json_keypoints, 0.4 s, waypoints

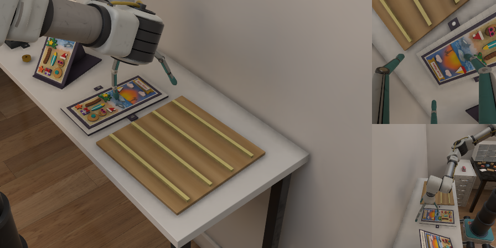R 559 167 44, 22 1 -97, -54 84 -11, 175, tips 0 -96 200, 84 49 199, -83 48 200. Base. Camera -70 -912 925, 45 62 -65, 81 -59 0
{"arm": {"points": [531.9, 165.5, 161.4, 611.1, 85.5, 55.4, 506.5, 248.5, 33.4], "thumb": [0.0, -96.4, 199.7], "index": [83.8, 48.6, 199.0], "middle": [-83.5, 48.2, 199.7]}, "base": [0.0, 0.0, 0.000]}

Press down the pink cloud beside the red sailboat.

{"arm": {"points": [532.1, 165.7, 162.6, 611.3, 85.7, 56.7, 506.8, 248.7, 34.7], "index": [83.4, 48.3, 199.1], "middle": [-83.7, 48.4, 199.5]}, "base": [0.0, -0.1, 0.000]}
